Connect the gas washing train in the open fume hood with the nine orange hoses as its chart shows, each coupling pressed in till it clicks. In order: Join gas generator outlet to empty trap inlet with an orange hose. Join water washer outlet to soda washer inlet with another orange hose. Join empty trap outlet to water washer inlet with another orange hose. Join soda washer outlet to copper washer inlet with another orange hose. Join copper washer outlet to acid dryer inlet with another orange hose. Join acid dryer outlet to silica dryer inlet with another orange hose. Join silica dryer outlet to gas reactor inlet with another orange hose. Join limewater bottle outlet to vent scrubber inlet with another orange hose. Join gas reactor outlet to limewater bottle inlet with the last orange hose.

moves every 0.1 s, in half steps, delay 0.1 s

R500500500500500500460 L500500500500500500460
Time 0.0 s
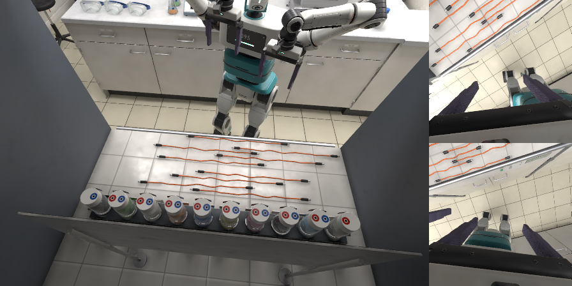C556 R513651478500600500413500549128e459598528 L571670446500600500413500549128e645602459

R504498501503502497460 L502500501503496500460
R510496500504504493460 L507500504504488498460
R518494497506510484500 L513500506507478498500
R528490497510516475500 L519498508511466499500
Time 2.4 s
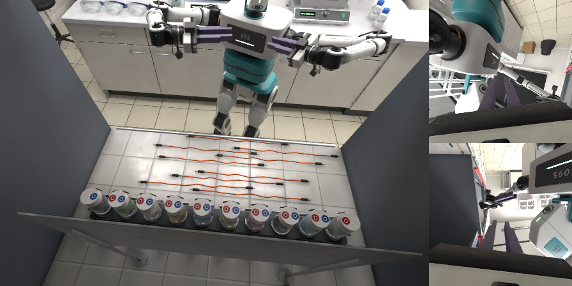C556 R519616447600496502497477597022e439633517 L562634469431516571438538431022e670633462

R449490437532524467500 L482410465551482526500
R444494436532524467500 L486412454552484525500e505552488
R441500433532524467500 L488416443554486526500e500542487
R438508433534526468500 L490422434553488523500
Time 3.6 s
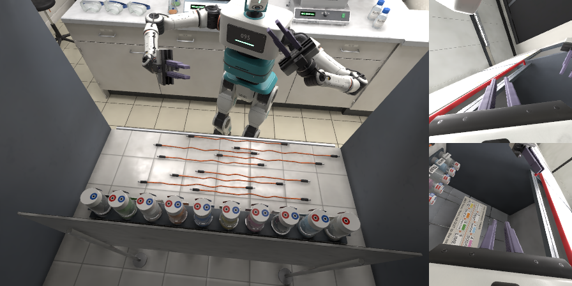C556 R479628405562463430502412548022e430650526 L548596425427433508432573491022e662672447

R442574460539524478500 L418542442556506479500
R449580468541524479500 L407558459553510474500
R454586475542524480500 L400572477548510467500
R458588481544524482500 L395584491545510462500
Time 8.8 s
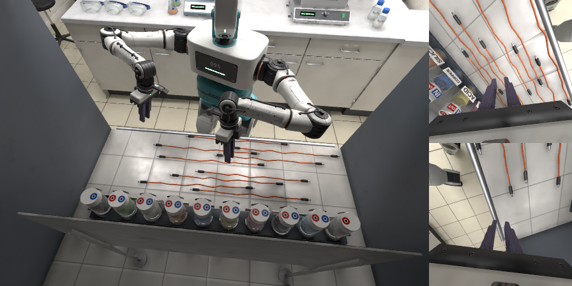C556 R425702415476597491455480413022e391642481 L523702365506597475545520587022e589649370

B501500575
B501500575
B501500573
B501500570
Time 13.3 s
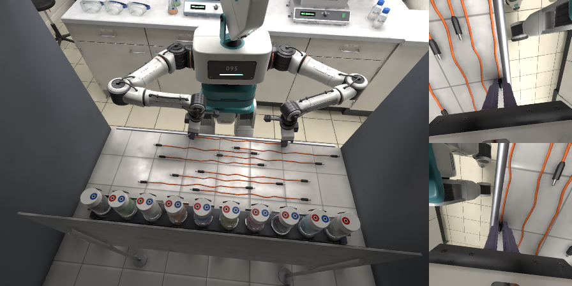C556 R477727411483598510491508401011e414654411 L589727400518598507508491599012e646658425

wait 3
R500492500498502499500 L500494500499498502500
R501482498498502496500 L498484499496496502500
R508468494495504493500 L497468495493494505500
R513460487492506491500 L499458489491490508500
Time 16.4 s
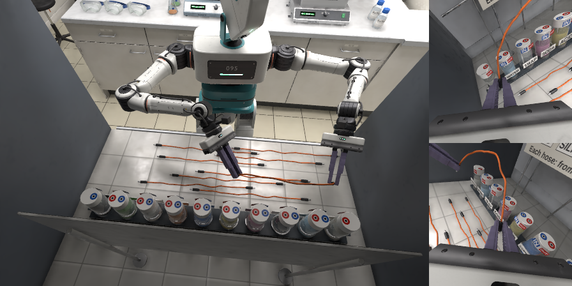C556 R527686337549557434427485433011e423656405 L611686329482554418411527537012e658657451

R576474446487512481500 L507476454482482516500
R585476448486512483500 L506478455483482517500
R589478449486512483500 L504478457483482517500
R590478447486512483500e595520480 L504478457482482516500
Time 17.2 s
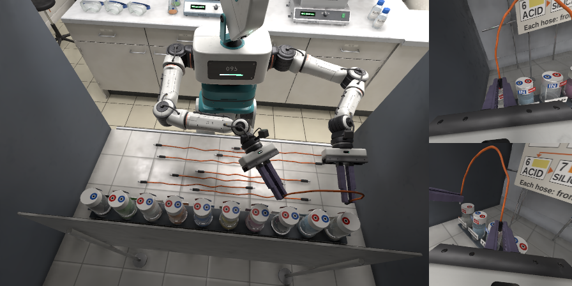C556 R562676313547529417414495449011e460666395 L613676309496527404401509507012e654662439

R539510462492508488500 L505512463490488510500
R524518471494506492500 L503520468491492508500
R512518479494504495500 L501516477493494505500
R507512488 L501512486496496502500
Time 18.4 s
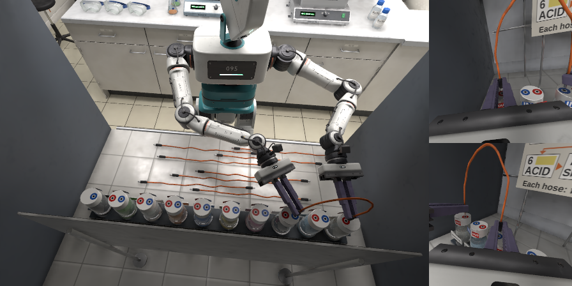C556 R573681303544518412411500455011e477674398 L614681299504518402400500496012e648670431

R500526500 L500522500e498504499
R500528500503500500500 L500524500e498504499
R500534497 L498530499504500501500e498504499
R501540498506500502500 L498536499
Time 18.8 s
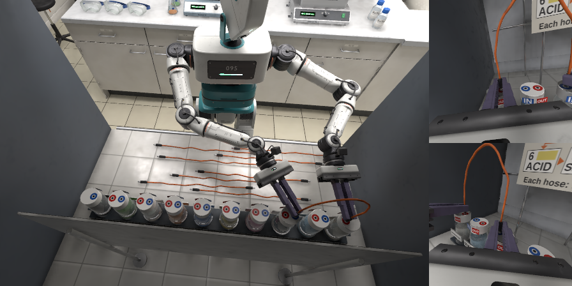C556 R573685303544517412411500455011e477676398 L615684299505516401400500495012e648671431

R501548496 L498540499507500501500
R501554496510500503500 L500546497
R501550496512500505500 L500548497
R501548496 L500546497512502502500
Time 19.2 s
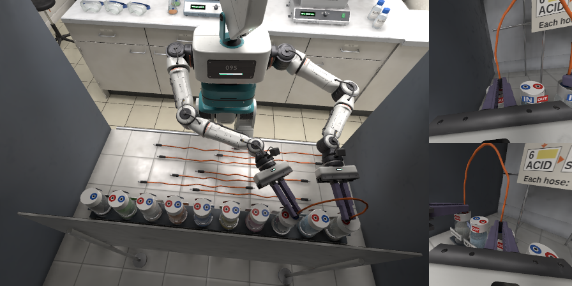C556 R573686303544515412411499455011e478678399 L615686299505516401400501495012e647672431

R501540496 L500530497
R500528497509502502500e497492497 L498522499507500501500
R500514497506502502500e494490498 L498512499504500501500
R501504498504500501500 L498502499
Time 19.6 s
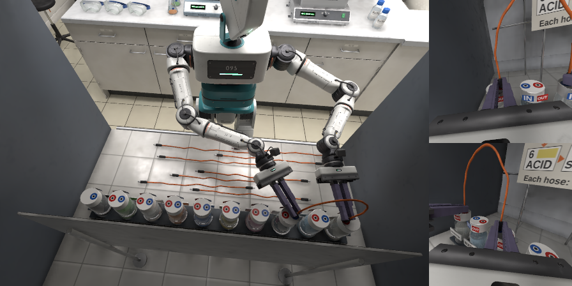C556 R573687303544516412411500455011e478678399 L615686299505516401400500495012e648672431

R501500498 L498500499503502500500
hold
hold
hold
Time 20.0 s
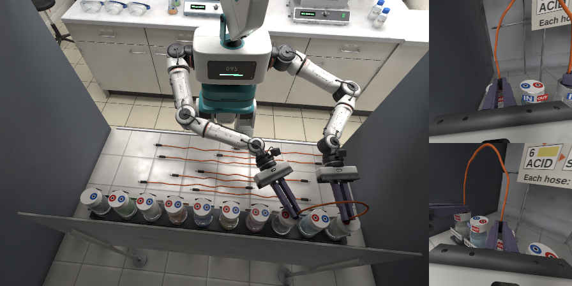C556 R573687303544517412411500455011e477677398 L615686299505517402400500495012e648672431

R500500500500500500510 L500500500500500500510
hold
hold
hold
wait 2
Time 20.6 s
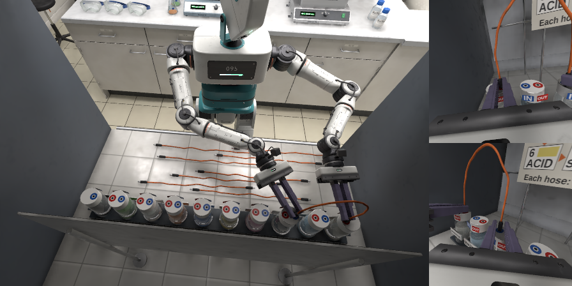C556 R573686303544517412411500455021e477677398 L615686299505517402400500495012e648672431

hold
hold
L499500502
R498500506 L499500507
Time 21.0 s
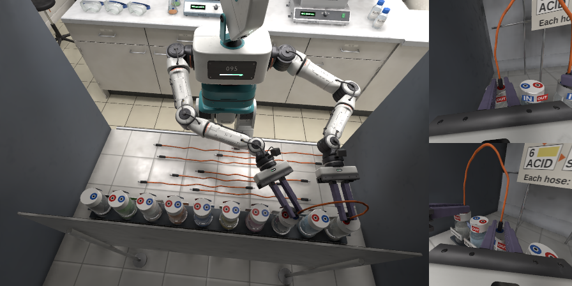C556 R573686303544517412411500455021e477677398 L614686299504517402400500496022e648672431

R493498515 L500498516
R485498527502500501500 L499498530
R478498539502498504500 L498498543504502498500
R473500545504496508500 L496500549508508494500
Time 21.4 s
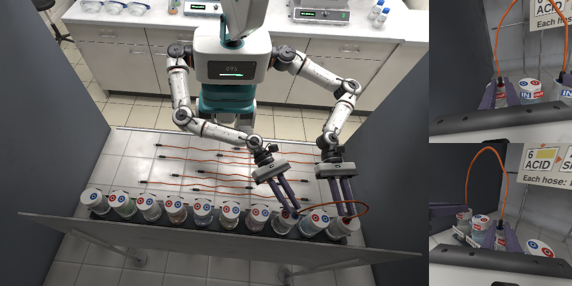C556 R571686307544518412411500455021e474677398 L614686304504518402400501496022e650671434

R472504547508492512500e445480491 L495502547510514488500
R470506545513488519500 L494506542517518483500
R468508541515486523500 L492506538519522480500
R468510541516486524500 L492508538521524478500
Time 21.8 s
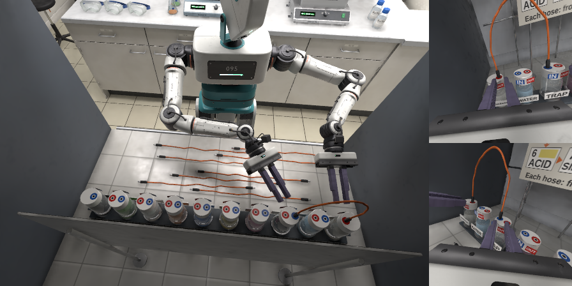C556 R564687318547529417414493449021e462674396 L613686314496527404401511507022e654666442

R467510543518486525500 L495510537522522477500
R469510544518486525500 L495510537522522477500
R467510543518486525500 L494510539523524478500
R467510543518484525500 L494510539522524479500
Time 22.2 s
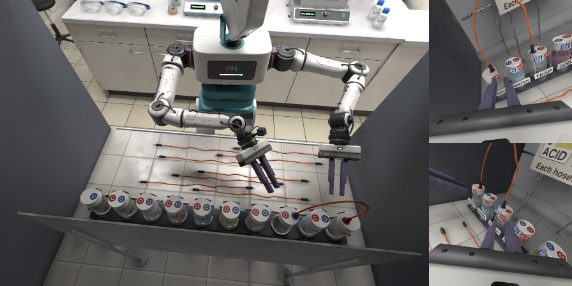C556 R557689327549547427422485439021e453665395 L612688322486544411407525526022e657660448

R466508544516484524500 L494510539521524478500
R466508544516486524500e476458504 L494510539522524477500e500496503
R466508544516486524500e482456506 L495508540523524478500e501488498
R466508544516486524500e486464504 L497510541523524478500e495484496
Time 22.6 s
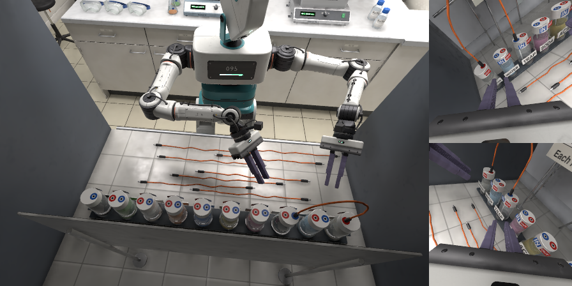C556 R550691337546564439433480429021e446656396 L610690331480560423418533547022e658658450

R463510545518486525500 L498508540521524478500e497488495
R466512544518486525500 L498514540521522478500e496494489
R469514544516486524500 L501518540522522477500e496492489
R470522543516486524500 L505524541522524477500
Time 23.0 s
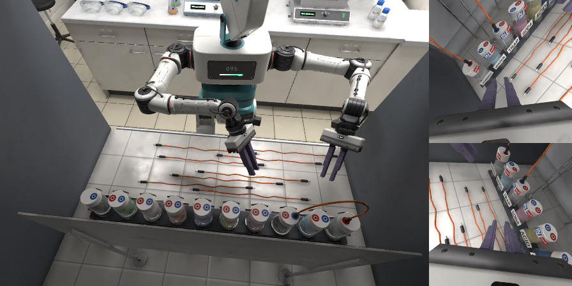C556 R542693347539579452445478419021e444650397 L610692340479575437434537566022e657655449

R470528543516486524500 L508528540521524478500
R473532542516486524500 L511532540522522479500
R474532544516486524500 L512532539523522478500
R474532544516486524500 L512532539522522477500
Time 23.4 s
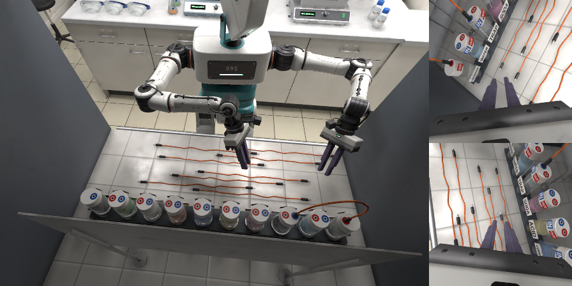C556 R536699356528590466458480412021e444648397 L612699349483587454453534582022e657654447

R473532542516486524500 L512532539521522478500
R471532544515486526500 L512532541521522478500
R471530544515486526500 L512532541522522477500
R473530542516486524500 L514532540522524477500
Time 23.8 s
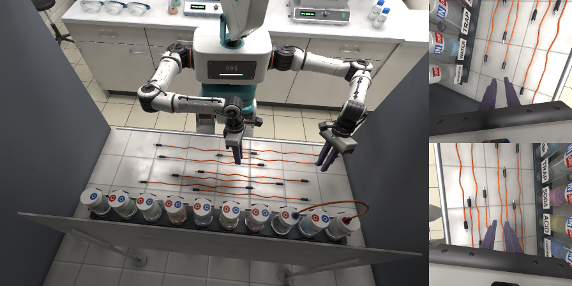C556 R530706366514597479471484406021e447647397 L614706358492595471474526593022e655654443

R473530542516486524500 L515530538521524478500
R471530544516486524500 L514530540521522478500
R471530544516486524500 L515528541521522478500
R472528540516488524500e525496498 L513526537521522478500
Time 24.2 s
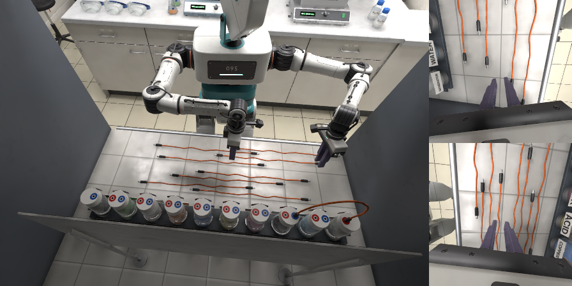C556 R523712375498600492484491402021e451648396 L618712366504599486494514599022e654654440

R476524535513488521500e524498496 L512524533519518480500e488496483
R483516527510492516500 L511518525514514486500
R489512519507494511500 L507512516509510492500
R492506509503496505500 L502506510504504495500
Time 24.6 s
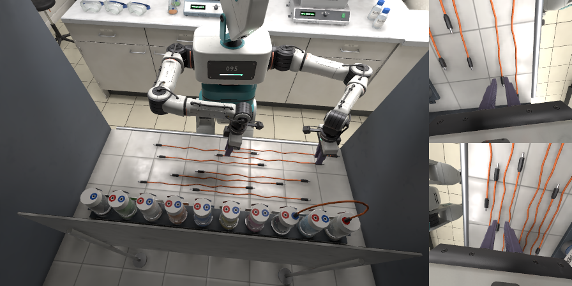C556 R519717382484599500492499400021e455648395 L620717373516599497508502600022e652653436

R497502503 L500502503
hold
hold
R494508501500502500500 L503508500
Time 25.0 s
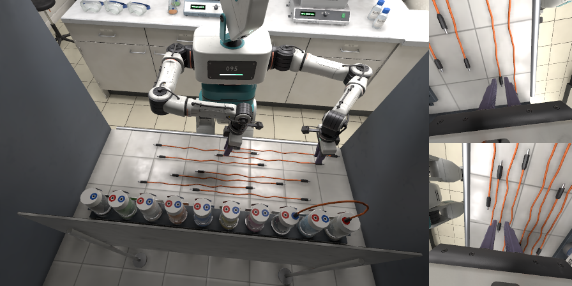C556 R518718383483598501494500400021e456649395 L620717373517598498509501600022e652654436

R487516503 L506516499
R480526502500504500500 L511526499
R475532502500504500500 L514532499
R477532502 L511532499
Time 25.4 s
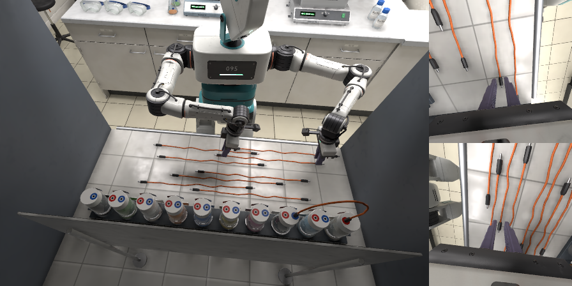C556 R515722383483598501492500400021e454650395 L622722373517598498509500600022e653655437

R486526501500502500500 L508528499
R492520501 L507520498500500500500
R493516499 L506514499
L503508500
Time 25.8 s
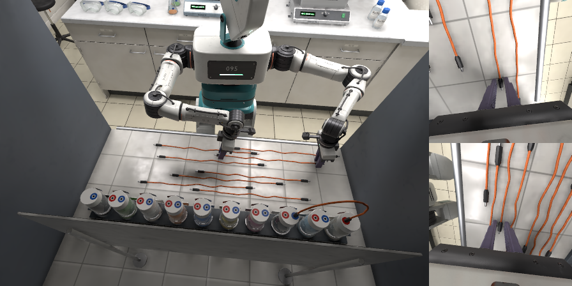C556 R512727384483598501490500400021e450654395 L624727373517598498509500600022e653656437

R499502502
hold
hold
R500502500502500501479 L500502500500500500479
hold
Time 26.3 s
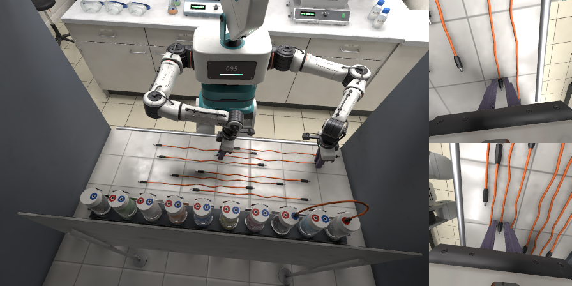C556 R512728384483598501490500400021e450654395 L624728373517599498509500600022e653657437

R500502500500500500500
hold
hold
hold
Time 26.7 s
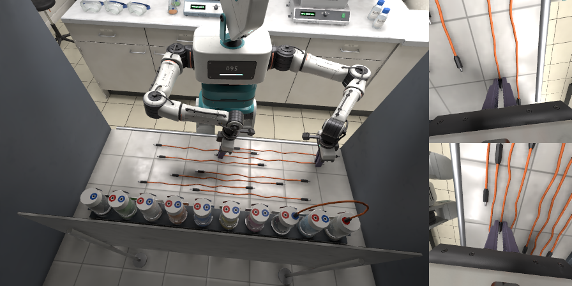C556 R512728384483598502490500400011e450654395 L624728373517599498509500600012e653657438

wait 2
R501494498498502499500 L498494499
R503484497497502497500 L497484497497498503500
R504468495494504495500 L494468495494494508500
R505456491490508490500 L491456492491490511500
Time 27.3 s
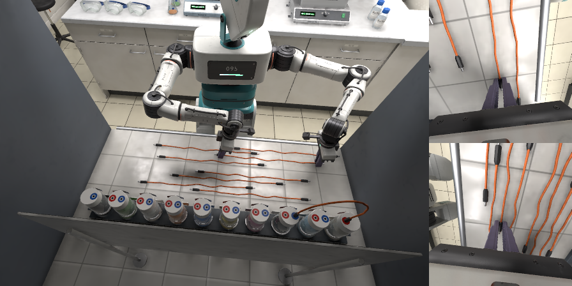C556 R512726383483599501489499401011e449653396 L624726373516599498508501600012e653656438

R504454480486514486500 L488456483489486514500
R501460470483516483500e465476510 L483460470485482518500
R498466462481518482500e461482512 L481466463482480522500
R496470455480518481500e457488514 L480470458481480523500
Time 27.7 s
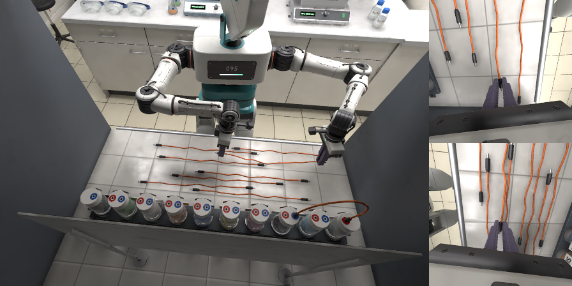C556 R513717379493599492480490402011e443649397 L621717369506599490498510599012e654655441

R496470455478520479500 L479470454481480523500
R497470453478520479500 L479470454481478523500
R495470452478520479500 L479470457480478525500
R494470454478518479500 L480470455480478525500
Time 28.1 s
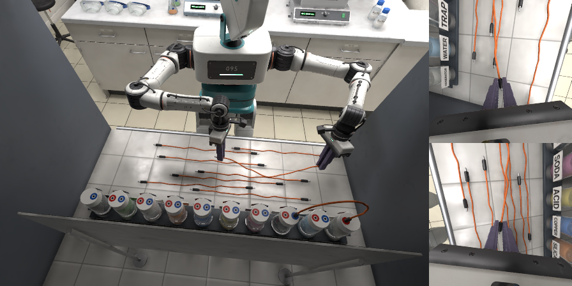C556 R512710370505597476464480409011e434647400 L617710359492597476479522595012e655655442

R494468454477518478500 L480470455480478525500
R494468454477520478500 L480470455480480525500
R497470453478520479500 L483468455480480525500
R500470453478520479500 L486468454481478523500
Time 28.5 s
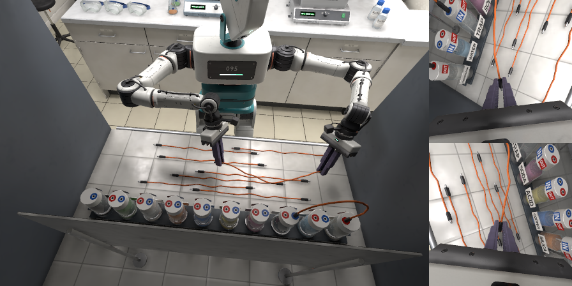C556 R510703359516590458447472420011e427647404 L612704349480589459459530586012e656655445

R508468452478520479500 L489470454481478523500e503496513
R520468451478520479500 L491470454478478523500
R528468450478518479500e518502491 L497468453478478523500
R534470450478518479500e523504488 L500470453481478523500
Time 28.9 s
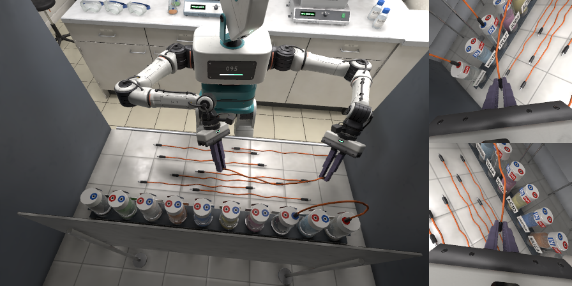C556 R512697349521579442431470434011e425649404 L610697339473578443440533573012e657655447

R532470449477520478500e527508486 L500468453481478523500
R532468452477520478500 L499468455480480525500
R532468452475520480500 L500468456480480525500
R534468450477520481500 L501468454479478522500
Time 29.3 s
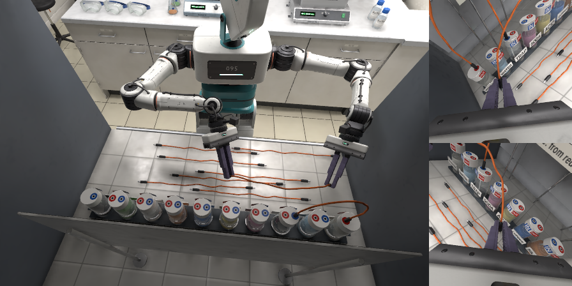C556 R519690338523564427418473450011e430650401 L609690329471563428424530557012e657656447

R540468452478518479500 L491470454479478522500
R545468452477518478500 L476470457481478523500
R555470449477520478500 L461470460481478523500
R562472450478520479500e583516481 L449472461480478525500
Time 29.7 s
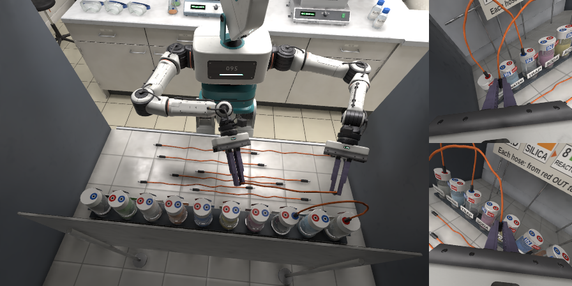C556 R528683327520547414408479467011e441654397 L607683319475547415411523539012e656657445

R566470451478520479500 L441472462480478525500
R564474451477518481500 L443472463481478523500
R552484452478516482500 L451480462481480520500
R539496457482514485500 L464492462483484517500
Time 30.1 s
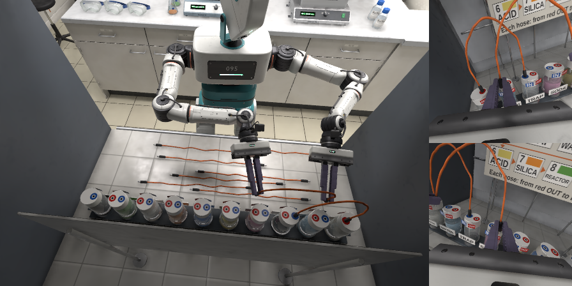C556 R542677316512530405402490485011e460658394 L595677311482530406403511522012e651662435

R523510462486510489500e551516504 L478506464487488515500
R511518468491508492500 L490516468491490511500
R502518476494504495500 L495518478495494506500
R501514486497502497500 L499512486496496505500
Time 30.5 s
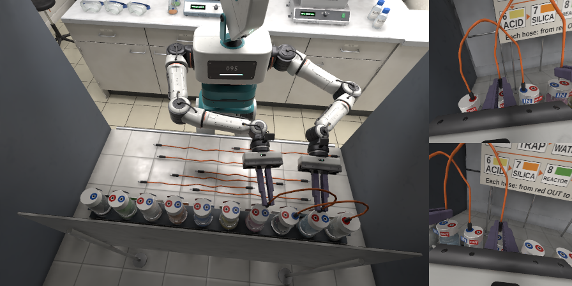C556 R548678307505519402400498494011e472662395 L590678303489519402401501511012e645670426

R498506493 Le497500495
hold
R500500500 L500500500
hold
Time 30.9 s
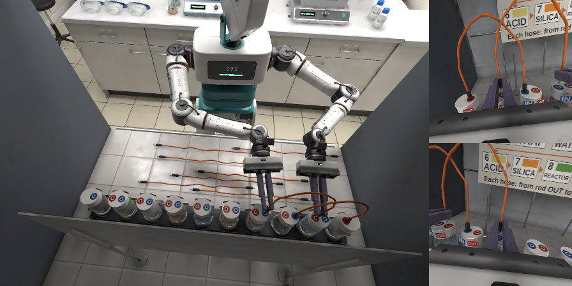C556 R548680305504517402400499495011e474664395 L590679301491517402400500509012e644671425

hold
hold
R500506500 L500506500
R500512500 L500512500
R500518500 L501518498
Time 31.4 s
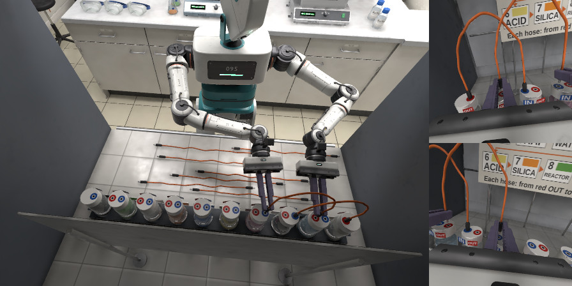C556 R548680305504517402400499495011e474664396 L590680301491517402400500509012e644671425

R500520500 L501520498
R500522500 L500522500
R500524500501500498500 L500522500501500498500
R501530498504500498500e504506501 L500528500504500498500
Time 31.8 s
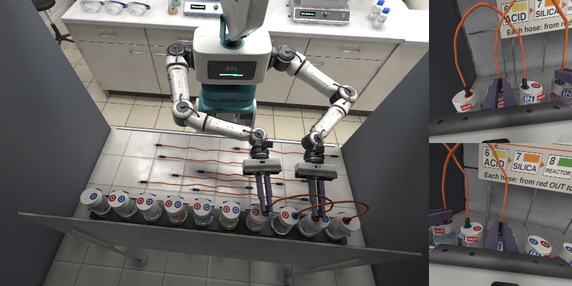C556 R548684305504517401400500495011e474667396 L590684301491517402400500510012e644673425

R501538498507500501500 L501536498506500499500
R501544498 L501540498507500501500
R501550498510500500500 L501546498
R501544498 L501546498
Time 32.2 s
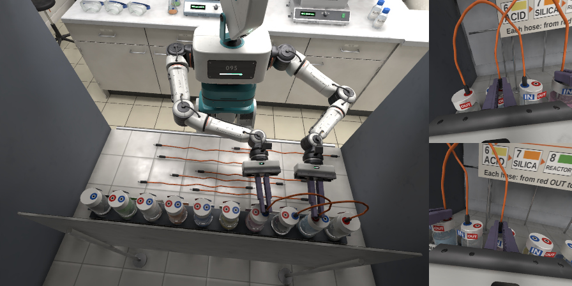C556 R548686305504515401400500495011e475668396 L590685301491516402400500510012e643675425

hold
R501536498 L501532498
R501528498510500500500 L501524498508500499500
R501514498507500501500 L501514498506500499500
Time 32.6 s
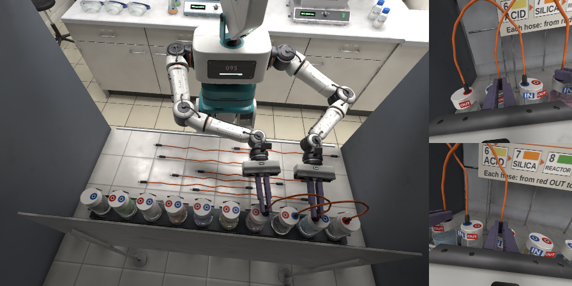C556 R548686305504515401400500496011e475668396 L590686301491516402400500509012e643676425

R501504498504500501500 L500504500503500500500
R500500500 L500502500
hold
hold
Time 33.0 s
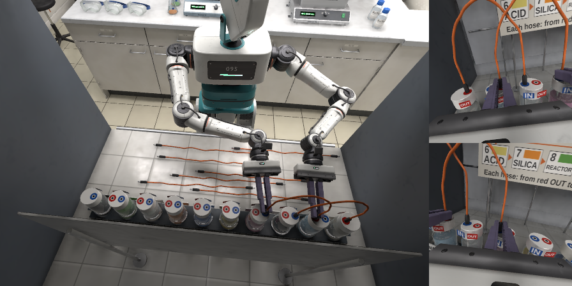C556 R548686305504517402400500496011e474668396 L590686301491517402400500509012e643675426

R502500501500500500510 L502502501500500500510
hold
hold
hold
